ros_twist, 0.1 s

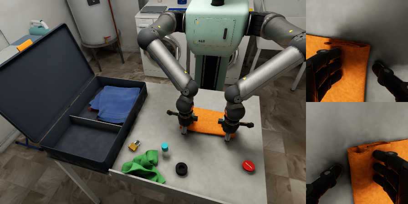R 510 -56 26, -25 -1 -97, -97 0 25, 51, tips 0 -35 144, 23 34 146, 0 34 147, -23 34 146. L 498 149 27, -26 1 -96, 96 0 -26, 51, tips 0 35 145, 23 -34 146, 0 -34 146, -23 -33 146. Base. Camera 1141 62 853, -65 -30 -70, -32 94 -10

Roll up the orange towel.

right_twist: {linear: {x: -0.011, y: 0.000, z: -0.001}, angular: {x: 0.00, y: 0.00, z: 0.00}}
right_gripper: {position: 0.047}
right_thumb: {thumb_x: 0.000, thumb_y: 0.030, thumb_z: 0.005}
right_index: {index_x: 0.000, index_y: -0.029, index_z: 0.000}
right_middle: {middle_x: 0.000, middle_y: -0.028, middle_z: 0.000}
right_ring: {ring_x: 0.000, ring_y: -0.024, ring_z: -0.001}
left_twist: {linear: {x: -0.013, y: 0.000, z: -0.001}, angular: {x: 0.00, y: 0.00, z: 0.00}}
left_gripper: {position: 0.048}
left_thumb: {thumb_x: 0.000, thumb_y: -0.029, thumb_z: -0.002}
left_index: {index_x: 0.000, index_y: 0.032, index_z: -0.001}
left_middle: {middle_x: 0.000, middle_y: 0.031, middle_z: 0.000}
left_ring: {ring_x: 0.000, ring_y: 0.026, ring_z: 0.000}
cmd_vel: {linear: {x: 0.000, y: 0.000}, angular: {z: 0.00}}
